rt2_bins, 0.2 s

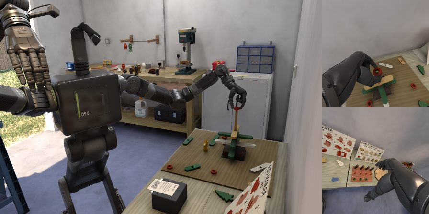R 439 -261 603, 0 0 -100, 100 0 0, 96, tips 15 -12 123, 21 106 124, 4 106 125, -13 107 122, -28 104 102. L 344 672 290, 25 -43 -87, -86 -50 0, 15, tips 16 -26 124, 15 -66 125, 6 -45 63, -10 -43 56, -22 -42 51. Base. Camera 1117 -381 739, -77 55 -33, 60 80 -4

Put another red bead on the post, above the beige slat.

0 128 128 128 128 128 128 0 128 128 128 128 128 128 128 128 128 128 128 128 128 128 128 129 128 125 128 128 128 253 128 128 128 128 128 128 128 128 128 128 128 128 128 128 128 128 128 128
